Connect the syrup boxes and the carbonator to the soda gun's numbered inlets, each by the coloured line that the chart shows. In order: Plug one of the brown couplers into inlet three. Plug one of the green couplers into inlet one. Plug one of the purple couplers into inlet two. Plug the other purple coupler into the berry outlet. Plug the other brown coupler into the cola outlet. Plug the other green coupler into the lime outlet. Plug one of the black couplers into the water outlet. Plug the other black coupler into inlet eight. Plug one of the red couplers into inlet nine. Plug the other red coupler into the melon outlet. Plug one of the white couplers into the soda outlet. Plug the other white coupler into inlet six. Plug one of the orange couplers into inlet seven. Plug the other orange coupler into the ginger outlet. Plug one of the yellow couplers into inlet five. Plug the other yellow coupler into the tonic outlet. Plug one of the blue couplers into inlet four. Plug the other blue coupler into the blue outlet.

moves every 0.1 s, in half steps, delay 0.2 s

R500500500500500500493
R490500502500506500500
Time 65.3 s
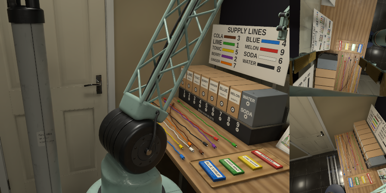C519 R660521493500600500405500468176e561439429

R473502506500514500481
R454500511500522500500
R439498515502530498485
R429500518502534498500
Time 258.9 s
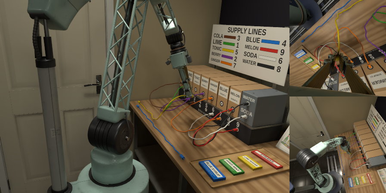C519 R568604571531594486537502593014e493458498

R530506579505460497500
R528510579504460499500
R528514579504462499500
R530518581504462499500
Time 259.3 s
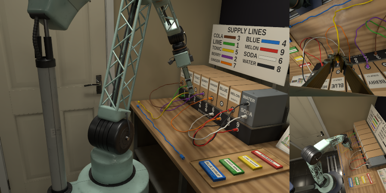C519 R575606589533594495508502600014e497461506

R532524582504462499500
R537534578504464499500
R541558565504472499500
R543578549504480499500
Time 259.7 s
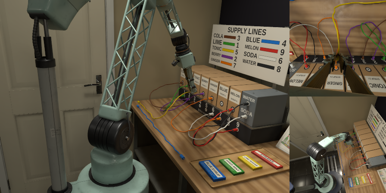C519 R581610607533594505481502598014e503466515

R544592533507488497500
R542598518
R541596512
R537590512
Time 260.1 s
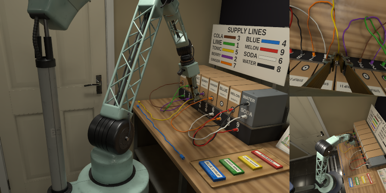C519 R590627616532594509469501595014e513474528

R527566508
R517542505
R510522501
R506516501
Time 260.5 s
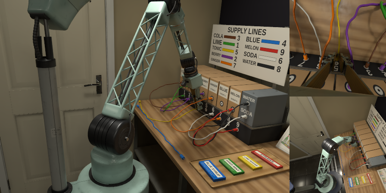C519 R597644618532594510469500595014e522483537

R502508500
R502504500
hold
hold
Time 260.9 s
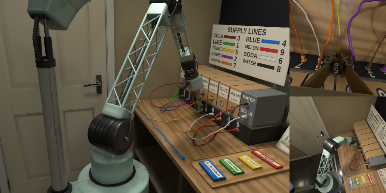C519 R598647619533594511469500595014e524485539

hold
R514498504
R525498508
R525500508
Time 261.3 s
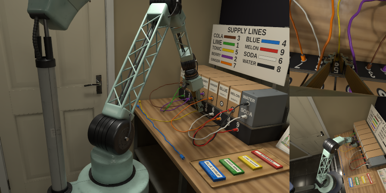C519 R599647619533594511469500595014e524485539

R517500507
R515498506
R516500504
R517500505
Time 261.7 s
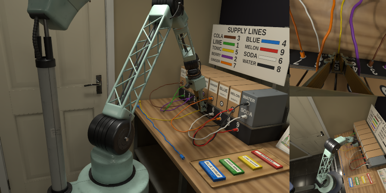C519 R603647620532594511468500595014e527487540

R519500507
hold
R510500503
hold
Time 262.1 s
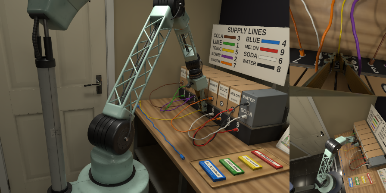C519 R605647621531594510469500595014e528488541

hold
R502500500
R496500499
hold
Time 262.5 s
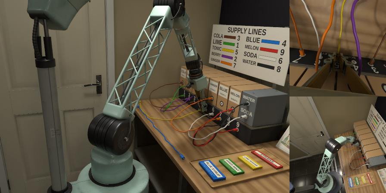C519 R606647621531594510468500595014e529488541

hold
R498498498
hold
hold
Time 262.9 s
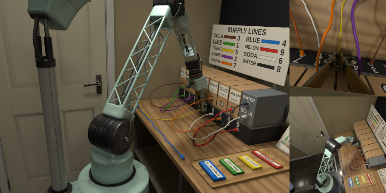C519 R605647621531594510468500595014e528487540

R500500500
R502500500497500506510
hold
hold
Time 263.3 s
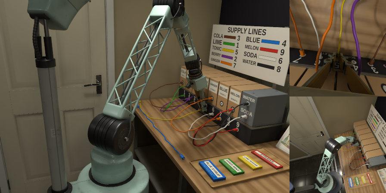C519 R605647621531594510468500595014e528487540

hold
hold
hold
R490478497
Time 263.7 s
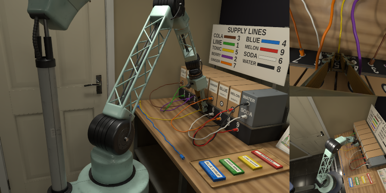C519 R606647621532594511468500595025e528488540

R477454492
R464428486
R460416486
R454404485
